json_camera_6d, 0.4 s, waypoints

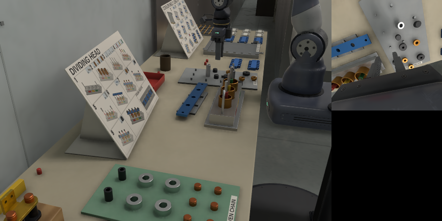R 223 -229 1364, 2 90 44, 38 -42 83, 34. Base. Camera 551, -1 -89 -46
{"arm": {"position": [0.223, -0.229, 1.364], "rotation": [-0.925, -0.153, 0.347, 0.379, -0.417, 0.826], "gripper": 0.034}, "base": [0.000, 0.000, 0.000]}

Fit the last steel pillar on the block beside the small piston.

{"arm": {"position": [0.191, -0.232, 1.452], "rotation": [-0.896, -0.187, 0.403, 0.444, -0.405, 0.799], "gripper": 0.034}, "base": [0.000, 0.000, 0.000]}
